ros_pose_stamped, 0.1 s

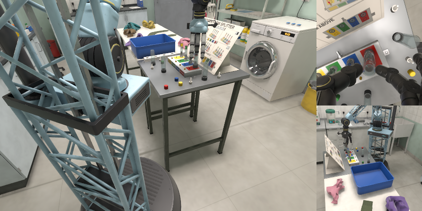R 675 -187 949, 0 0 -100, -97 -25 0, 24, tips 0 -25 175, 30 95 176, 0 22 177, -30 95 176. Base. Camera -334 -398 1290, 72 35 -60, 40 -91 -5
pose: {position: {x: 0.6752, y: -0.1869, z: 0.9487}, orientation: {x: -0.791, y: 0.612, z: 0.000, w: 0.001}}
gripper: {position: 0.0241}
thumb: {thumb_x: 0.0000, thumb_y: -0.0250, thumb_z: 0.1750}
index: {index_x: 0.0303, index_y: 0.0950, index_z: 0.1761}
middle: {middle_x: 0.0000, middle_y: 0.0224, middle_z: 0.1773}
ring: {ring_x: -0.0303, ring_y: 0.0950, ring_z: 0.1759}
base: {forward: 0.0000, left: 0.0000, turn_left: 0.000}

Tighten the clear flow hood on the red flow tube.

pose: {position: {x: 0.6752, y: -0.1868, z: 0.9487}, orientation: {x: -0.778, y: 0.628, z: 0.000, w: 0.000}}
gripper: {position: 0.0089}
thumb: {thumb_x: 0.0000, thumb_y: -0.0084, thumb_z: 0.1688}
index: {index_x: 0.0303, index_y: 0.0955, index_z: 0.1757}
middle: {middle_x: 0.0000, middle_y: -0.0036, middle_z: 0.1665}
ring: {ring_x: -0.0303, ring_y: 0.0946, ring_z: 0.1761}
